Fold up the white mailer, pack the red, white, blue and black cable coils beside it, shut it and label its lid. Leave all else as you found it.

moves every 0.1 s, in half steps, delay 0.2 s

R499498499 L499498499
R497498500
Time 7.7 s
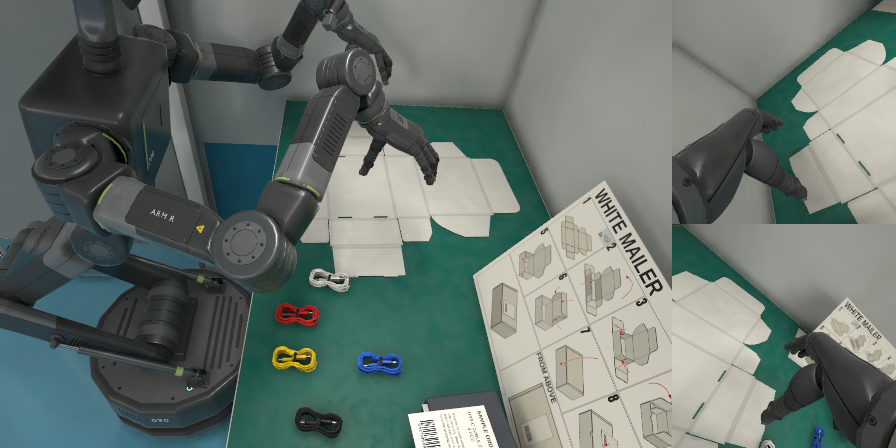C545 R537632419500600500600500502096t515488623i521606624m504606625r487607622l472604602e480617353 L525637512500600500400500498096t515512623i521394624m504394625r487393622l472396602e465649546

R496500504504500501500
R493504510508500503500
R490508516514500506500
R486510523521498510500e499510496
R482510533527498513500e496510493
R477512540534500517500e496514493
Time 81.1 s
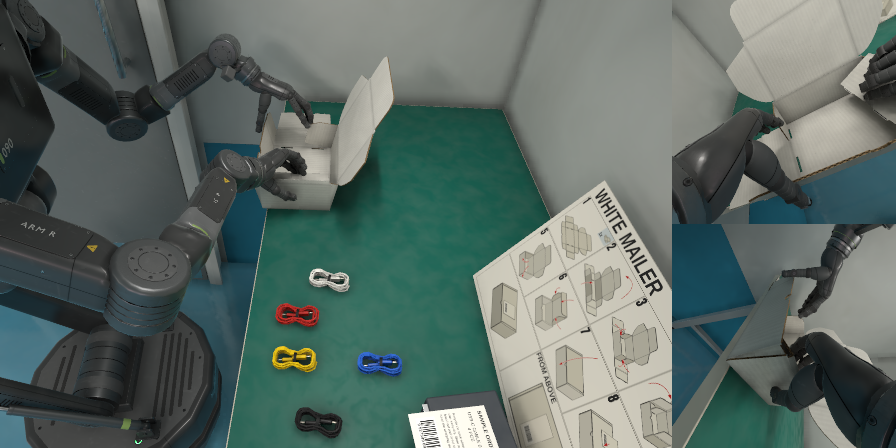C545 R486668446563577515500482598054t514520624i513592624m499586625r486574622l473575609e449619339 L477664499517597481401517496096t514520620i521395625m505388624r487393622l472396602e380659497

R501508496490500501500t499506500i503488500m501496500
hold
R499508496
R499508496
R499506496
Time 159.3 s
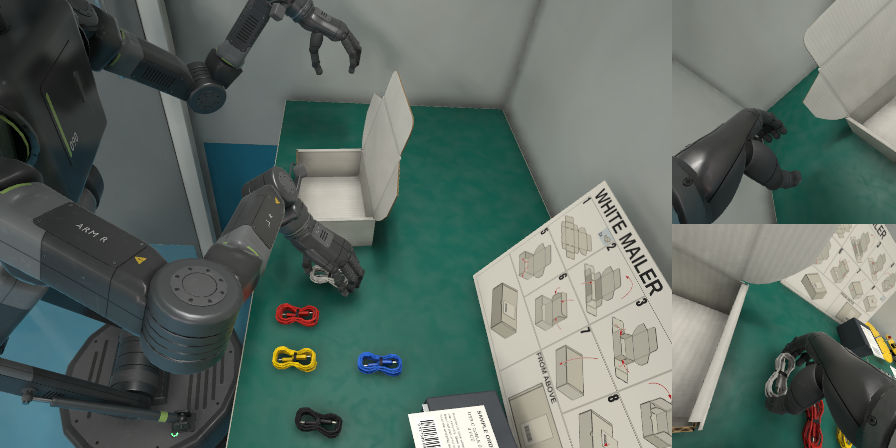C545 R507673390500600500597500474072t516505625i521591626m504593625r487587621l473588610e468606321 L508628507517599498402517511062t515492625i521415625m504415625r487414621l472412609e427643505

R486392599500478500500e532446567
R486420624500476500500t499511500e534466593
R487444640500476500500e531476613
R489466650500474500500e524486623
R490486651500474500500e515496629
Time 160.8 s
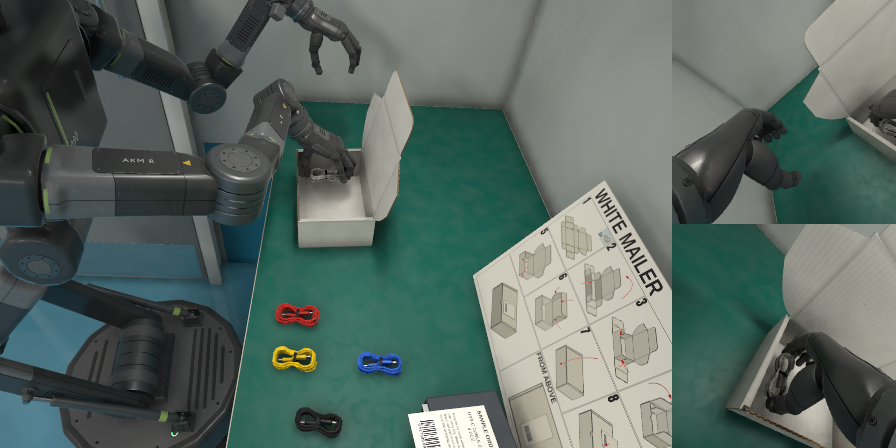C545 R504671461500600500600500507072t515505625i521591626m504593625r487587621l473588610e470611380 L508628507517599498402517511062t515492625i521415625m504415625r487414621l472412609e427643505

R497522497e490524501
R500512497
hold
hold
hold
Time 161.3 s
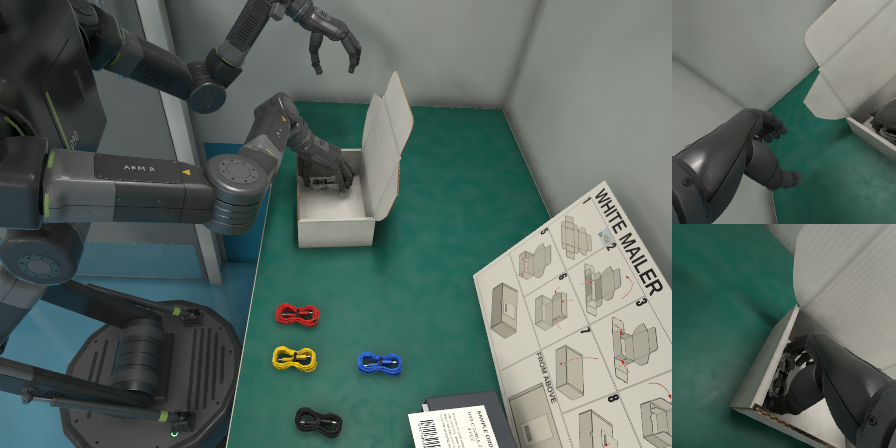C545 R504677461500600500600500507072t515505625i521591626m504593625r487587621l473588610e468616380 L508628507517598498402517511062t515492625i521415625m504415625r487414621l472412609e427643505

hold
hold
R499498496
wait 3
R499496499t500508500i499496500m501496500l500501500
R499494499t500503500i500499500m500499500
R499492499t500499500i500501500m500501500r500501500
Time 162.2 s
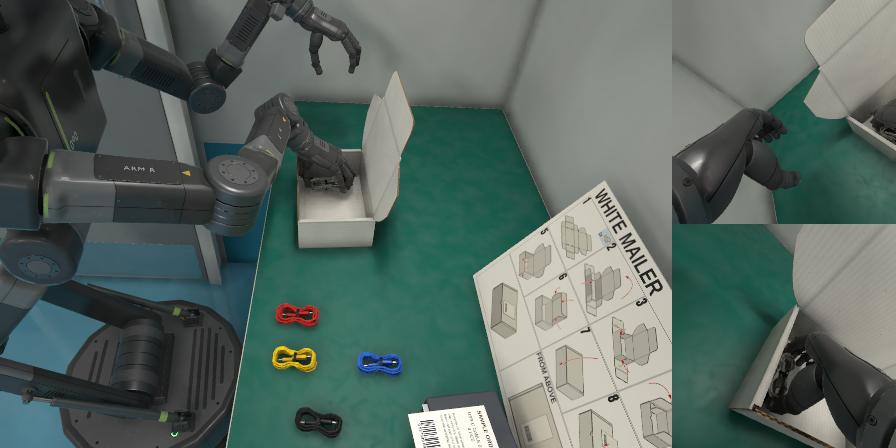C545 R504677460500600500600500507072t515505625i521591626m504593625r487587621l473588610e468616380 L508628507517599498402517511062t515492625i521415625m504415625r487414621l472412609e427643505

Rt500499500i500501500m500501500r500502500l500501500
R499492499t500498500i500502500m500502500r500503500l500502499
R499488499t500498500i500503500m500503500r500503500l500502499
R499464499t500493500i500506500m500506500r500507500l499507497
R497434494t500491500i500506500r500511500l499511496
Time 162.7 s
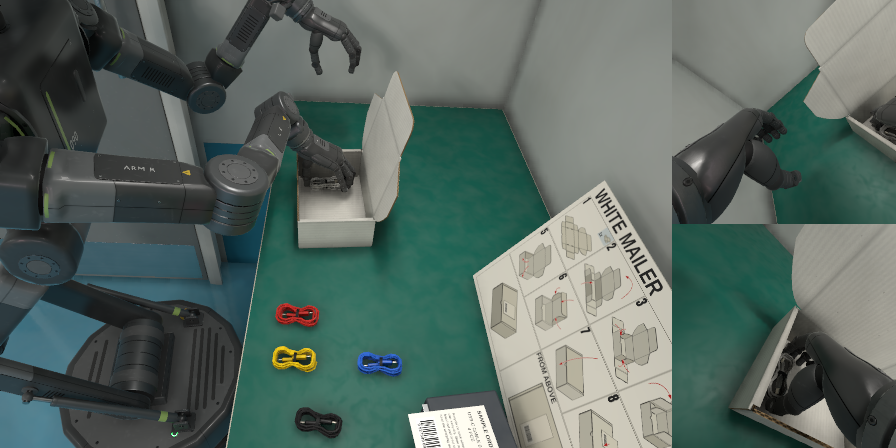C545 R504676460500600500600500507076t515503624i521593626m504594625r487588621l473589609e468616380 L508628507517599498402517511062t515492625i521415625m504415625r487414621l472412609e427643505

R492402472
R486388443e531448441
R483400404l500504498e534452407
R480422376e527464383
R479450354499504501500e516482366
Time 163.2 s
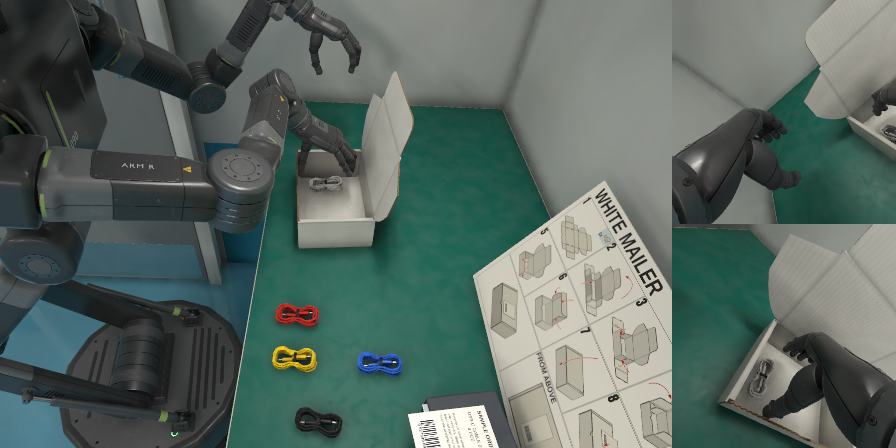C545 R503659456500600500600500507091t515494624i521600626m504600625r487600621l472598606e472609374 L508628507517599498402517511062t515492625i521415625m504415625r487414621l472412609e427643505

R480466347499508501500e503488361
R480484344499510501500e489496359
R482494343499512501500e476496357
R482508343499512501500
R483518344499514501500
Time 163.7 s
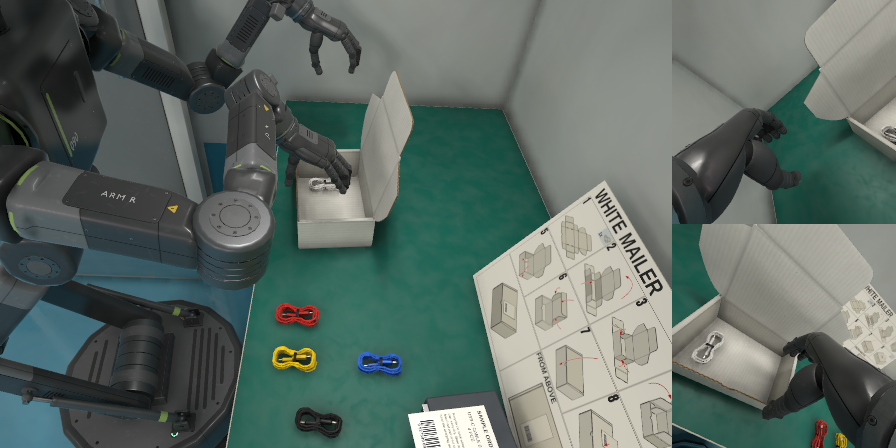C545 R499647423501600500600499503092t515493624i521600626m504600625r487600621l473599605e475604342 L508628507517599498402517511062t515492625i521415625m504415625r487414621l472412609e427643505

R483532347499514501500
R483546353500514500500e422504368
R485568366500512500500
R486586384500512500500
R490586422499508501500
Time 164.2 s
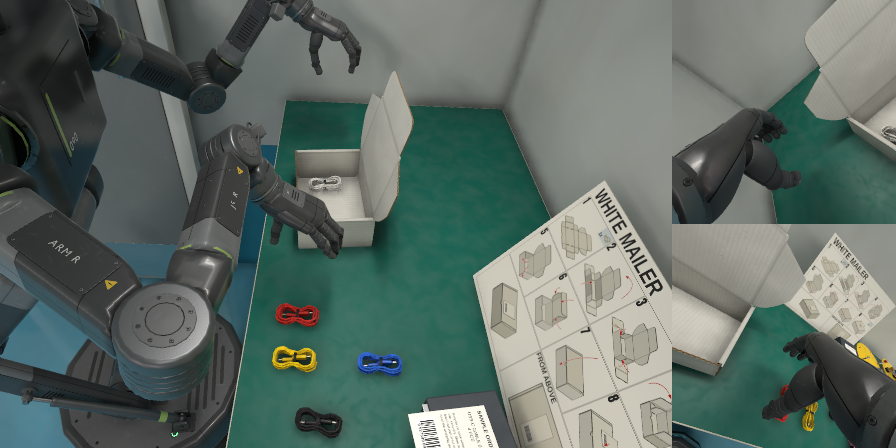C545 R495653387501600500600499492092t515493624i521600626m504600625r487600621l473599605e462605309 L508628507517599498402517511062t515492625i521415625m504415625r487414621l472412609e427643505

R494570460
R499540487
hold
hold
hold
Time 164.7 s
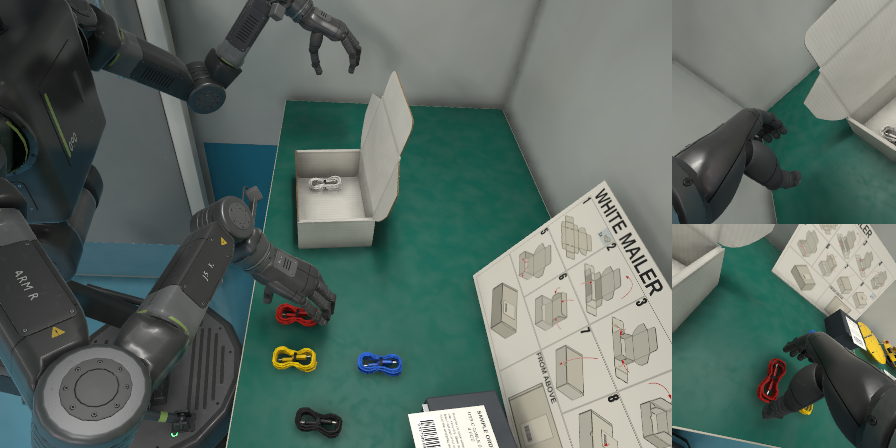C545 R493670369500600500599500487092t515493624i521600626m504600625r487600621l473599605e449610296 L508628507517599498402517511062t515492625i521415625m504415625r487414621l472412609e427643505

hold
hold
hold
R497496503
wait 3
R500512500t500503500i500498500m500497500r500497500l500497501
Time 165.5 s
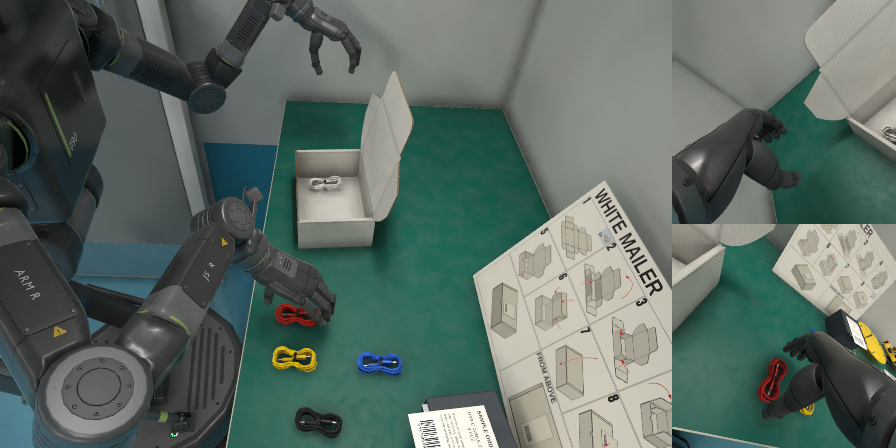C545 R493670370500600500599500487092t515493624i521600626m504600625r487600621l473599605e450610297 L508628507517599498402517511062t515492625i521415625m504415625r487414621l472412609e427643505

R500526500t500508500i500493500m500492500r500491500l500493503
R500536500t500512500i500489500m500488500r500487500l500489504
R500532500t500511500i500490500m500488500r500488500l499494502
R500520500t500510500i500490500m500490500r500495500l499496500
Rt500501500i500502500m500501500r500498500l499502499
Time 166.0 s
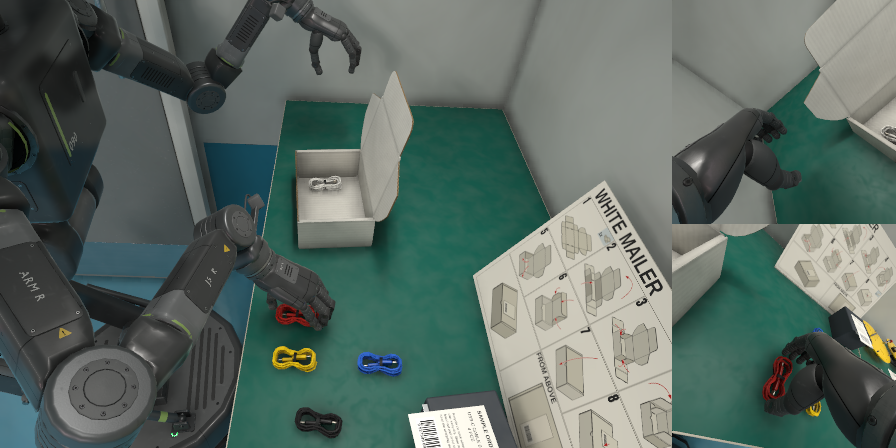C545 R493675370500600500599500487073t515503625i521591626m504590625r487589621l473588610e449612297 L508628507517599498402517511062t515492625i521415625m504415625r487414621l472412609e427643505

Rt501507501i500501500m500501500
Rt501512501i500499500m500499500
Rt501514500i500495500m500496500
Rt500512500
Rt500511500m500495500
